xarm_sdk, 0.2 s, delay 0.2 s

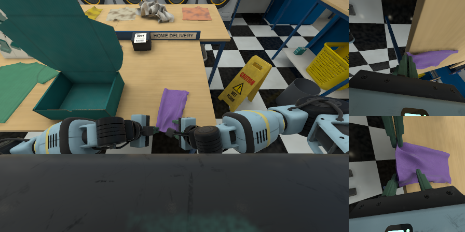R 385 -5 15, 52 43 -74, 81 2 58, 48. L 373 80 21, 37 -43 -82, 91 -2 42, 2. Base. Head 0 60. Camera 175 0 486, 50 0 -87, 0 -100 0
right.set_servo_cartesian([384.6, -5.0, 15.0, 141.7, -20.0, 106.5])
right.set_gripper_position(372)
left.set_servo_cartesian([373.1, 79.8, 21.0, 152.9, 22.7, 77.6])
left.set_gripper_position(16)
base.move(0.0, 0.0, 0.0)
head.move(-0.1, 60.1)

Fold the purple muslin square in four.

right.set_servo_cartesian([377.5, -5.4, 21.1, 141.8, -20.0, 106.5])
right.set_gripper_position(246)
left.set_servo_cartesian([373.3, 79.8, 20.8, 152.9, 22.7, 77.6])
left.set_gripper_position(0)
base.move(0.2, -0.1, 0.0)
